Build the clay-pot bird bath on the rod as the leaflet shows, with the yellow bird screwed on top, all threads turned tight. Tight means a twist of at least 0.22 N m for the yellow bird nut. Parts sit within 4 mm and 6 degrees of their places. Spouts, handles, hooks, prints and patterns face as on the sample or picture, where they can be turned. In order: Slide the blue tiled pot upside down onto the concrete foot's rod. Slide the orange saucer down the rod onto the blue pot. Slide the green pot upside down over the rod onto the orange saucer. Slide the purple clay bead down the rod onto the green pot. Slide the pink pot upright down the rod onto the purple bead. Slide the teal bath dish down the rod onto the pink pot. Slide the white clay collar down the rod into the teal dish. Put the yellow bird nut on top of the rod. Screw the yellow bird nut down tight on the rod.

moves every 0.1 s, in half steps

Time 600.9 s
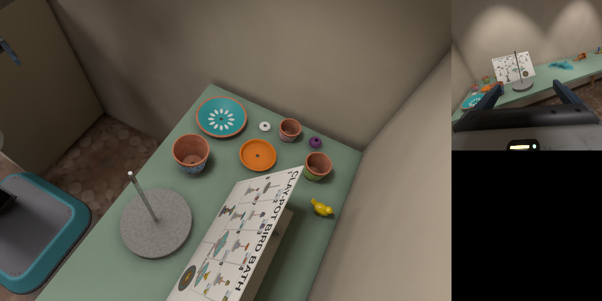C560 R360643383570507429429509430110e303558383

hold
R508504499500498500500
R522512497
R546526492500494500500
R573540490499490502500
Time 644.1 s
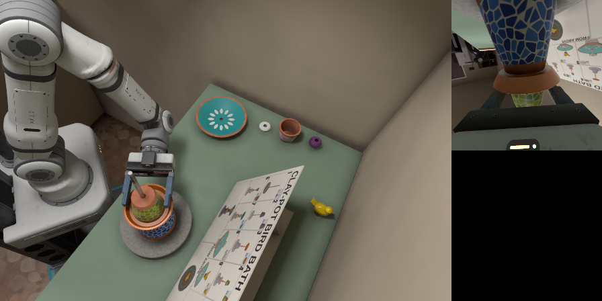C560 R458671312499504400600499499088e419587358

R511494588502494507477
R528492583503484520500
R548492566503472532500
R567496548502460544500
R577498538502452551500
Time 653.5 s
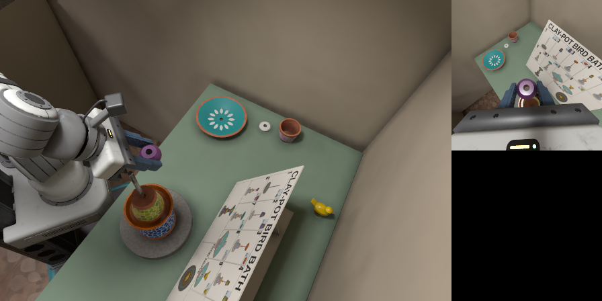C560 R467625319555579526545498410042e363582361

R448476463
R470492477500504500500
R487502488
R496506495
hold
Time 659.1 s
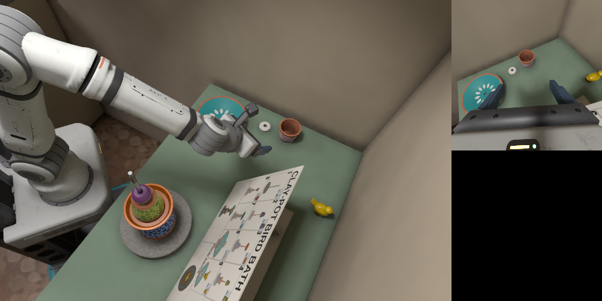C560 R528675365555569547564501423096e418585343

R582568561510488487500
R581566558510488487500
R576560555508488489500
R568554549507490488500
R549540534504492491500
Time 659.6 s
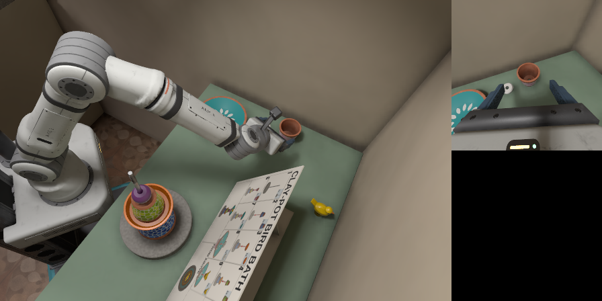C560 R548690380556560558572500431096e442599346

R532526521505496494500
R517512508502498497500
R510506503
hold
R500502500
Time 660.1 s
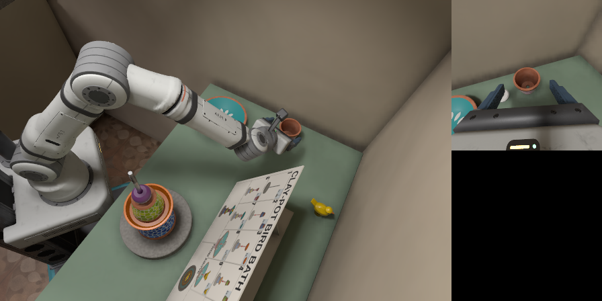C560 R553694384556557560574499433096e447603347

hold
hold
hold
R508508509
R518520519
R529532532
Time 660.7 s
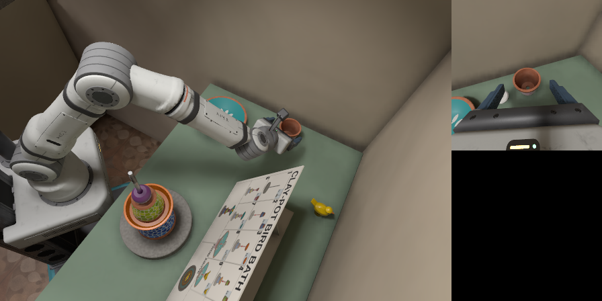C560 R554696385556557560574499432096e449605348

R534536538
R528530533
R519522524501500498486
R510510513
R507506508
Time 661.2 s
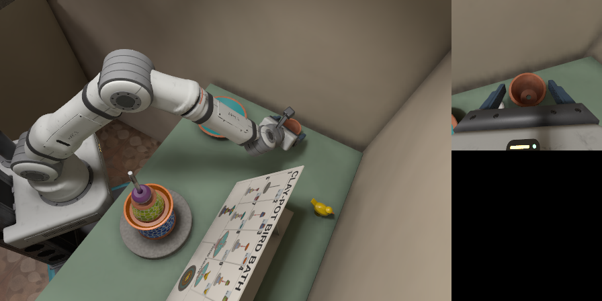C560 R560702392556557560574499433086e456611351

hold
hold
hold
R501500498500500500477
hold
hold
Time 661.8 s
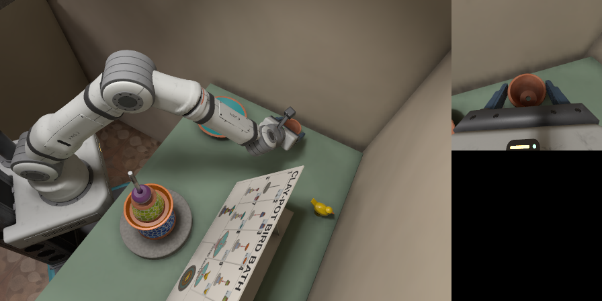C560 R561703393556557560574499433074e456612351

hold
hold
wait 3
R497482500
R497462498
R487432490500502500500
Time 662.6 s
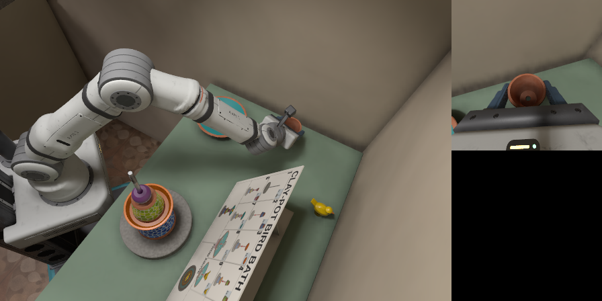C560 R561700393556557560574499433070e455610351

R474416478
R452414461500506500500
R432426447500508500500
R423432440500510500500
R421434438499510502500
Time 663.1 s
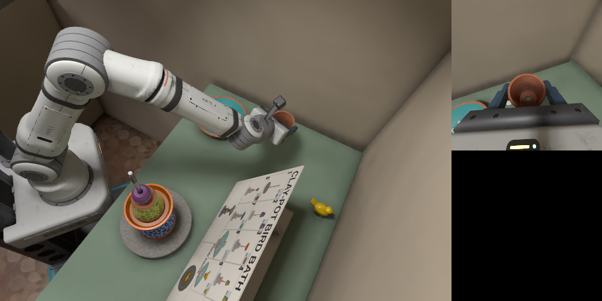C560 R548681383560556557570499428070e437595347

R422434437499510502500
R422434437500508500500
R422434437500508500500
R421434438499510502500
R421432438499510502500
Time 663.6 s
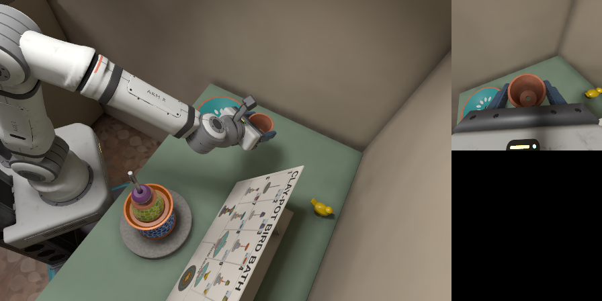C560 R528664367564557552564499423070e412583343

R422432437500510500500
R422434437500508500500
R422434437500508500500
R422432437497510500500
R422434437499510502500
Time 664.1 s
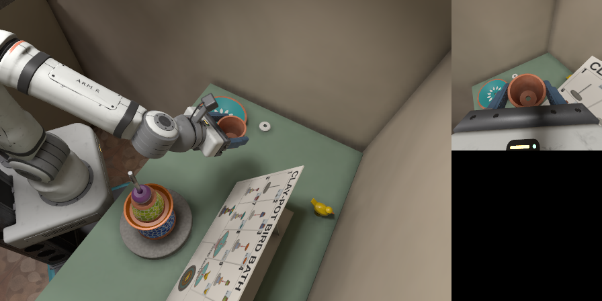C560 R508648351568557546557498418070e386579345

R422434437499510502500
R422434437500510500500
R422434437500510500500
R422434437500508500500
R422436434499508502500
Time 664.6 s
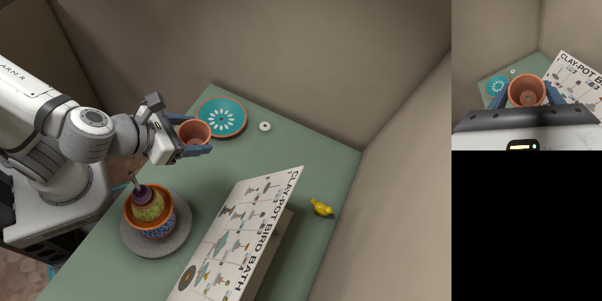C560 R488632336572557540550498413070e366580354

R419438434500508500500
R419440434500510500500
R419442434500508500500
R424446438500508500500
R431456446501506498500
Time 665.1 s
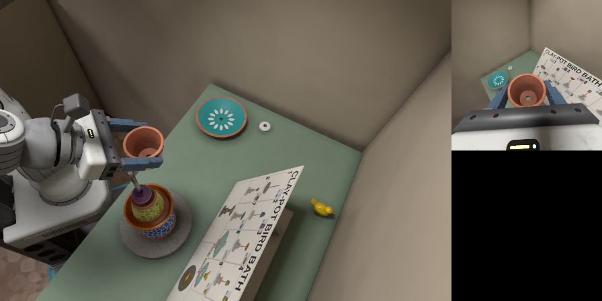C560 R468617320574557534543498410070e362583368

R452474461
R472492477500502500500
R491502488
R495504496
hold
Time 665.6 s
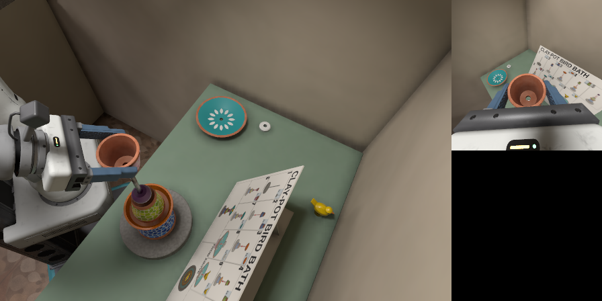C560 R461615315575557533541498409070e365583371

R500502500
hold
hold
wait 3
R501510498
R501520498
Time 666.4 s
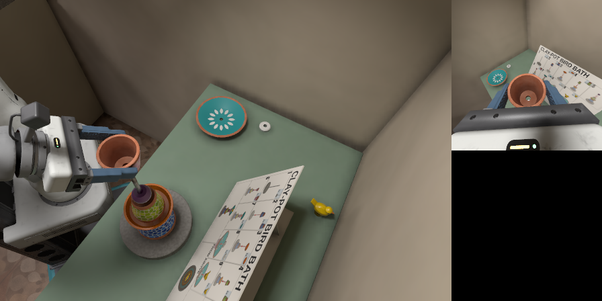C560 R461616314575557533541498409070e365583371

R501526498
R500524500
R500526500
R500534500502500501500
R500554500
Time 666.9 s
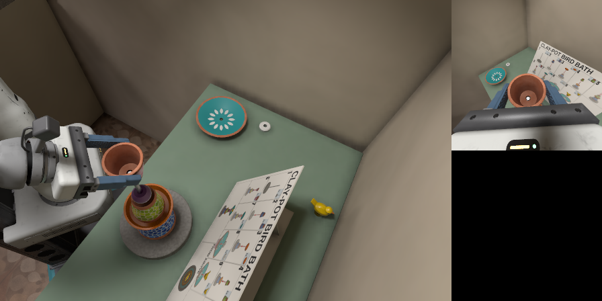C560 R461623314575557533541498409070e365583371

R501574498
R500582500
R500578500
R497560500
R498538499
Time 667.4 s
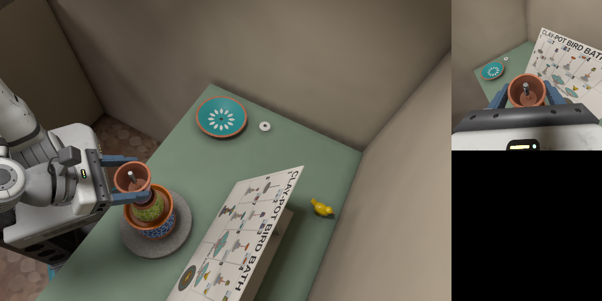C560 R461641314575557534541499409070e367582368

R500518500
R500510500500500500518
hold
hold
hold
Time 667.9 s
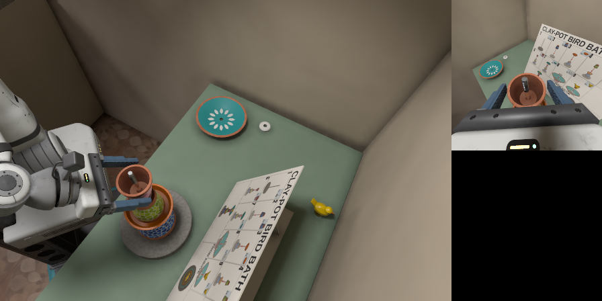C560 R461644314575557533541499409088e368582367

hold
hold
R489490494
R472478487
R450460477
R440446470502502501460
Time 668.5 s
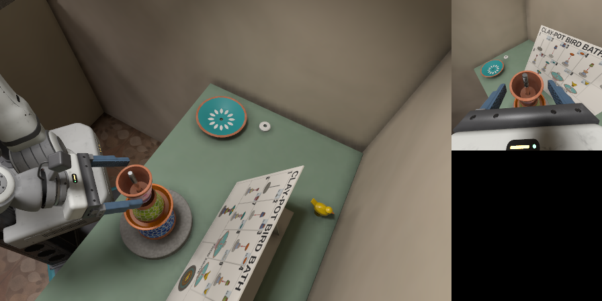C560 R456640312575557533541499409088e368583370

R475432466510510510460
R524428471521518518460
R574438495530526523460
R596454525534532521460
R599480562530532513460
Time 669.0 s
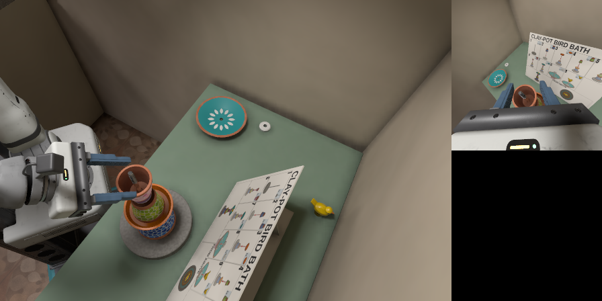C560 R463625309572561532524521405050e368582366

R590506583525530506467
R575526596520526500500
R564534601515522496500
R557540600512520494500
R552544601510518493500
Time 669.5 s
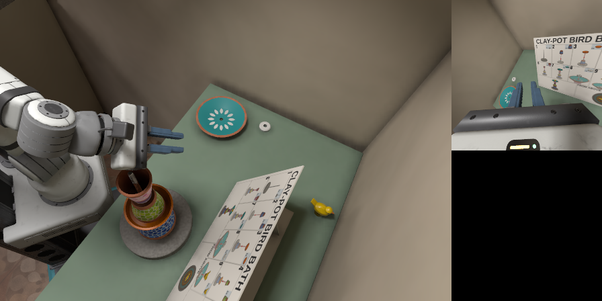C560 R481629329577558527505536407017e357583360

R547548600509518492500
R540552600509518494500
R534558598512522497500
R528562596515524496500
R519566594518528499500
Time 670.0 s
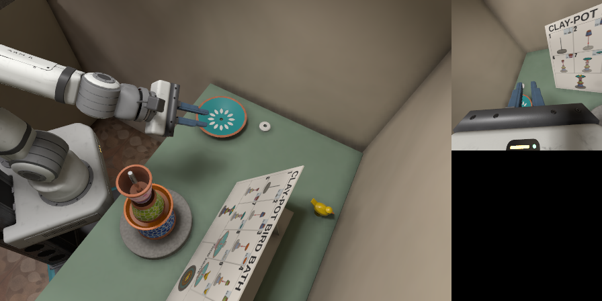C560 R493642356585551517490547412017e356582346

R512572591522530501500
R503574590523532502500
R497578588525536504500
R489584584528538506500
R484588581532542507500
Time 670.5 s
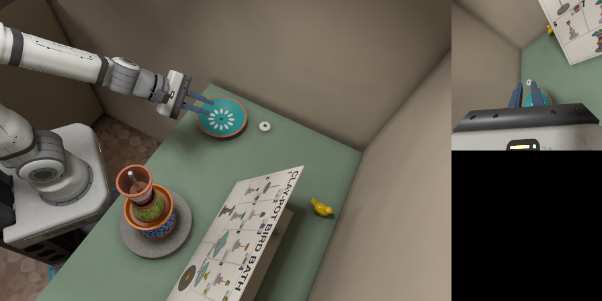C560 R494659376586550504468562428017e375579343

R477590578534544505500
R471592578535546506500
R466594579536548505500
R463594580539550502500
R460592577541550498500
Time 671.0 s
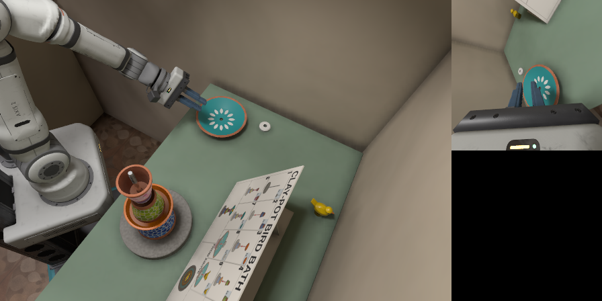C560 R488682396582556487443576468017e398582363

R459586574541550496500
R464572565535544494500
R469556554528536493500
R481536536521524496500
R489520522512514497500
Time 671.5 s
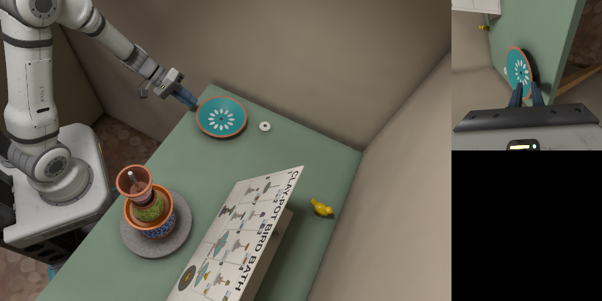C560 R478702413577558473444581516017e407590386

R494510511506506499500
R496504505503504500500
R499502502
hold
hold
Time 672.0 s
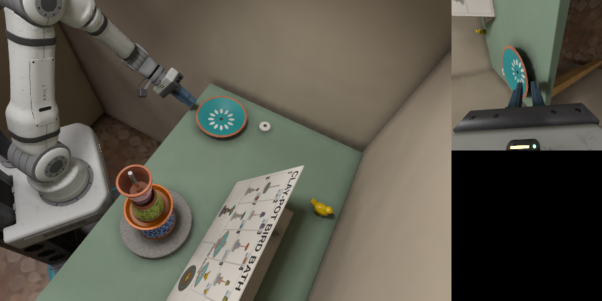C560 R478703415576558472445581521017e407591388

hold
R510506497
R519514494
R527520490
R528522489
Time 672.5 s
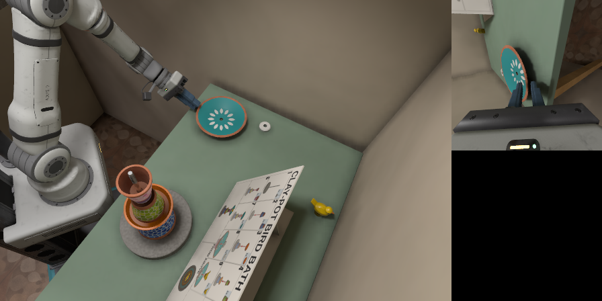C560 R482706414576558472445581520017e410593389

R527520490
R523516492
R514510495
R508506496
hold
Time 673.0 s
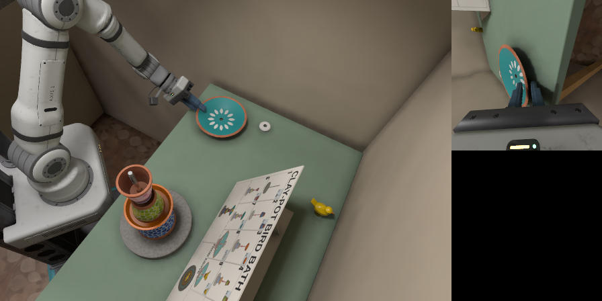C560 R486709412576558472445581520017e414595391

R501500498
hold
R498500499500500500483
R500500500
hold
hold
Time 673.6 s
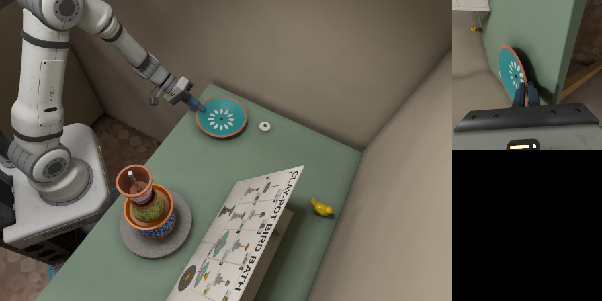C560 R486709412576558472445581520005e414595391

hold
hold
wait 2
R500484500
R498464499
R497434490500502497500
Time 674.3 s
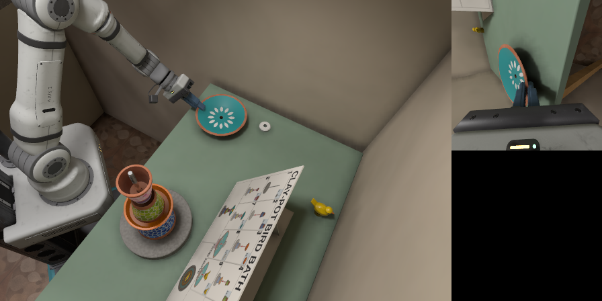C560 R486705412576559472445581521004e413593388

R493412480498506496500
R487404458498514496500
R481406436498522496500
R478408423496526495500
R476408422496526495500
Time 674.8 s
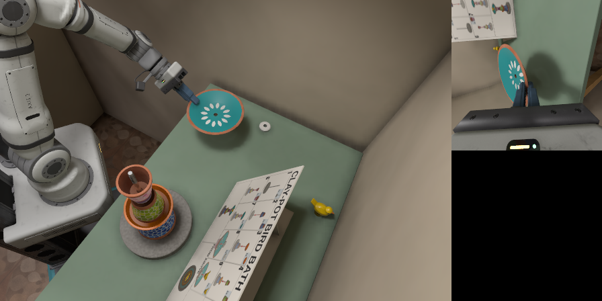C560 R482685400572558462449582527004e401584372

R475410424495526496500
R476410422495526496500
R475410424495526496500
R475410424495526496500
R475410424497526498500
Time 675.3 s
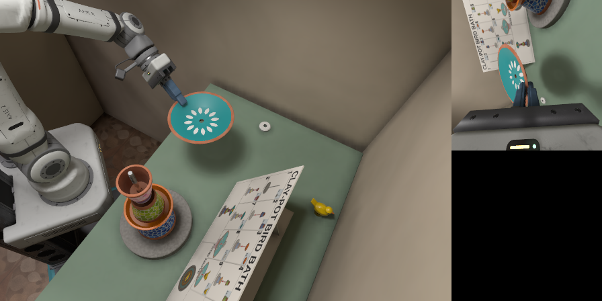C560 R475661379561555443458583536004e389579354

R475410424495526496500
R472410421495528496500
R472412421495528496500
R470412423497526498500
R469414422497526498500
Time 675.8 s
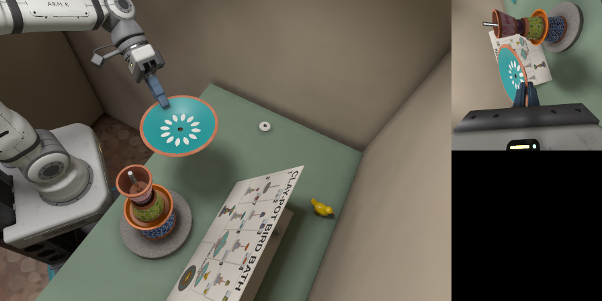C560 R467639359547554430468584544004e377579341

R464416421498528499500
R463420420498528499500
R460426413501530498500
R460436410503532500500
R465452416504530498500
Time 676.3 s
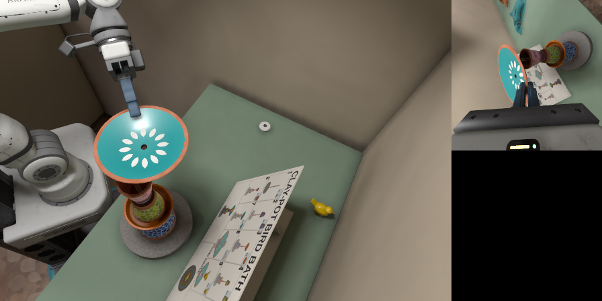C560 R458623340529557423478582552004e364581334

R472468431504526498500
R483486452502518497500
R492500474501510498500
R497508490498504499500
R500506497
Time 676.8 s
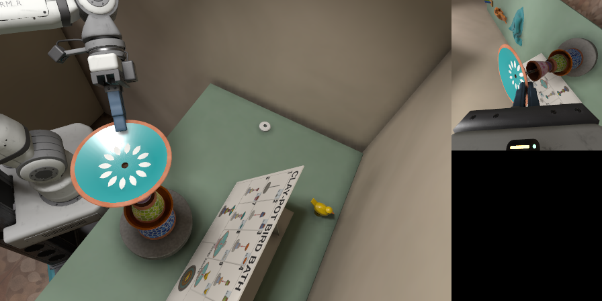C560 R453621329519559422487581558004e359582335

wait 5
R500498500497500500500
hold
hold
R500510500
R500520500500500503500
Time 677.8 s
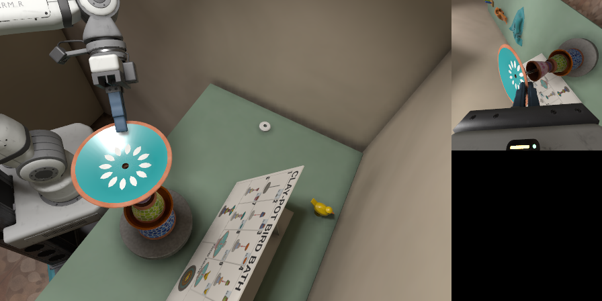C560 R454621329519559421487581557004e360582335

R502526501
R502522501
R502520501
R500518500
R500518500
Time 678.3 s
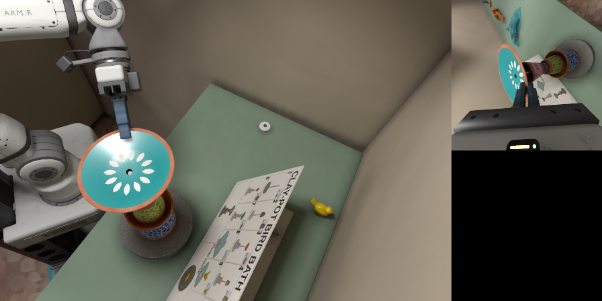C560 R454628329518560422486580558004e361581336

R500518500500500500500
R500518500
R500518500
R500518500
R500516500
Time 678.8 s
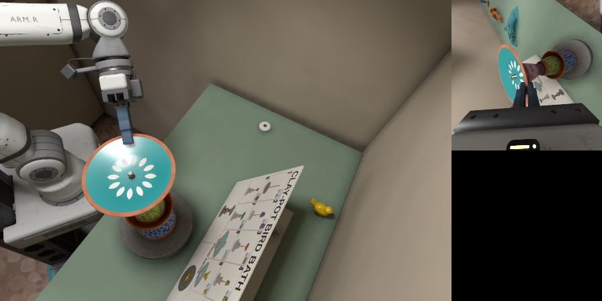C560 R454633329518560422485580559004e361581337

R500512500
R500508500500500500510
hold
hold
hold
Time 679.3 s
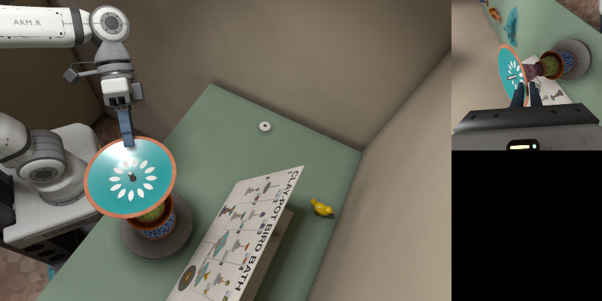C560 R454635329518560422485580559011e362581337

hold
hold
R498490513
R498484526499498502540
R509488542500488507540
R526504552499474514540
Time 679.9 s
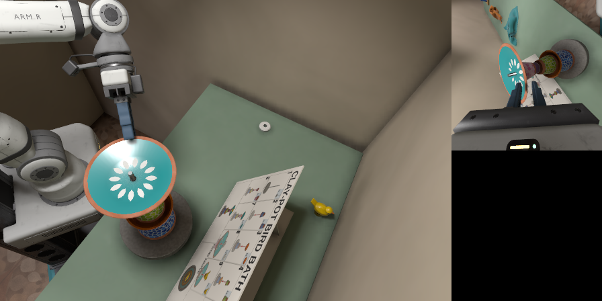C560 R455633334519560423482580558025e363581336

R550528557498458523537
R566550555496448529500
R575562554494442531500
R576562555493440530500
R575562556491438528500
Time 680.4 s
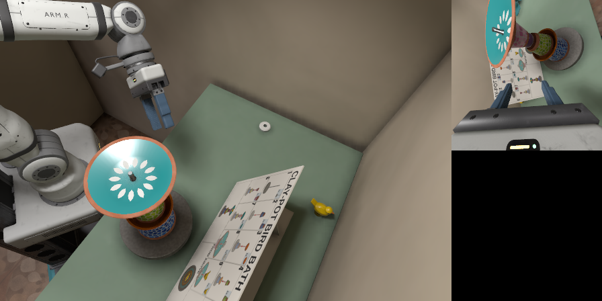C560 R470644348536564432443573538062e374579341

R575562556490438530500
R574564555488438529500
R574564555488438526500
R574564555486436525500
R572564557485436524500
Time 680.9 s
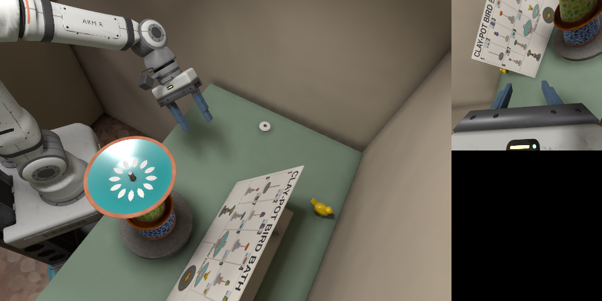C560 R487658361551568447419559498062e387579349

R572564557483438522500
R572564557482438521500
R572564557480436520500
R571566556481436518500
R570566557480436517500
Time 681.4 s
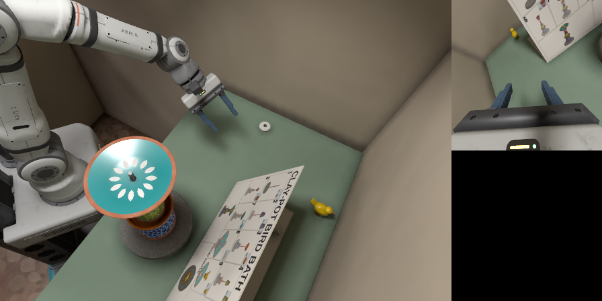C560 R507676376562572468428536441062e404582358

R570566557480436517500
R570566557479436514500
R569564554478436513500
R566564555477438510500
R565562554478440509500
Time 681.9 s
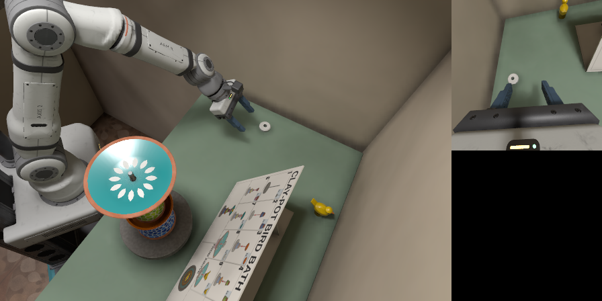C560 R524692391564576488467513407062e422589366

R555554546482448507500
R545540534486458505500
R529526522490470503500
R518516513493482502500
R510508507497490500500
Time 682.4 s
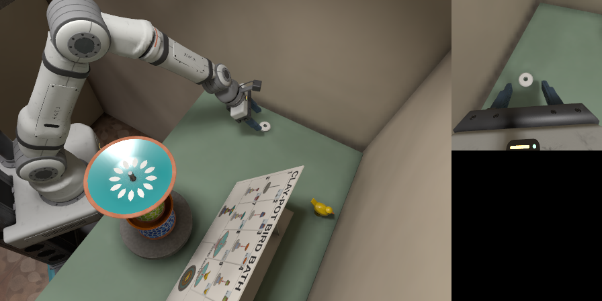C560 R534702399563578499498500400062e433596370

R505502504
R502500501500498500500
hold
hold
hold
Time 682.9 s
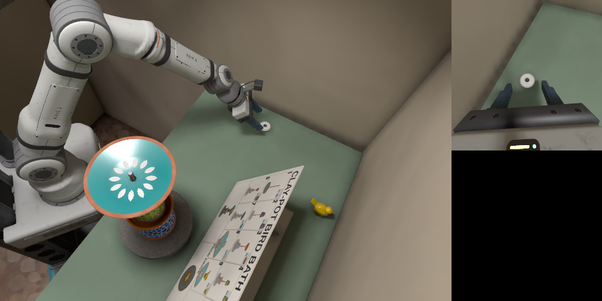C560 R535702399563578500501500400062e434597370

R507510500
R516520499
R526534499
R528536499
R524532501
